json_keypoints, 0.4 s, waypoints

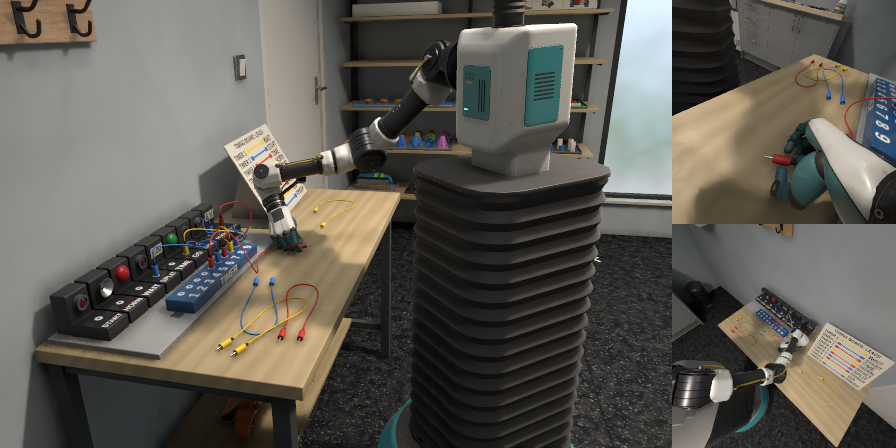R 325 -431 716, -39 17 -91, 40 92 0, 10, tips 18 29 106, 18 65 107, 6 43 74, -10 40 66, -22 39 60. Base. Camera 843 905 1307, -40 -85 -34, -90 44 -3
{"arm": {"points": [371.7, -450.6, 824.7, 318.8, -444.6, 716.0, 330.9, -416.8, 715.9], "thumb": [17.6, 28.9, 105.9], "index": [17.7, 65.2, 107.3], "middle": [6.3, 43.3, 74.4], "ring": [-9.9, 40.1, 66.1], "little": [-21.6, 39.3, 59.6]}, "base": [0.0, 0.0, 0.000]}

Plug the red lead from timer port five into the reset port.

{"arm": {"points": [371.6, -450.4, 823.3, 320.1, -441.3, 714.6, 329.5, -419.7, 714.6], "thumb": [17.6, 33.9, 106.9], "index": [17.8, 59.7, 107.4], "middle": [6.3, 43.9, 74.3], "ring": [-10.0, 40.2, 65.9], "little": [-21.5, 39.4, 59.6]}, "base": [-0.1, -0.1, 0.000]}
